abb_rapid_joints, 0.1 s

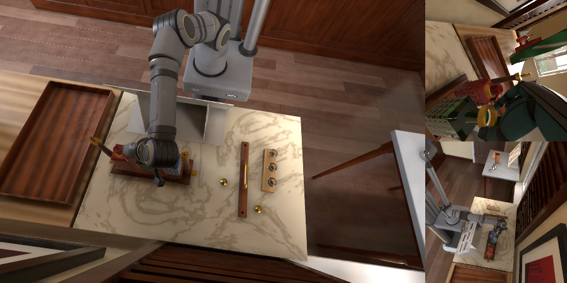R joints 27 52 38 64 116 -98 -87, 515 -159 194, -37 1 -93, 1 -100 -2, 21, tips 13 16 105, 13 60 105, 6 38 52. Torso joints 574. Base. Camera 705 44 802, -39 2 -92, -13 99 8
MoveAbsJ [27.4,51.8,38.5,64.4,115.9,-98.0,-87.1], vmax, fine, tool0;
g_MoveTo 20.7;
Set_thumb [13.2,16.0,104.7];
Set_index [12.7,60.4,105.2];
Set_middle [5.6,38.1,52.2];
Set_torso [574.1];
Set_base [0.0,0.0,0.0];

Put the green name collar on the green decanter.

MoveAbsJ [27.5,52.3,38.3,64.9,115.7,-97.2,-86.6], vmax, fine, tool0;
g_MoveTo 5.4;
Set_thumb [14.4,32.1,101.6];
Set_index [14.4,45.6,102.2];
Set_middle [5.7,38.2,52.1];
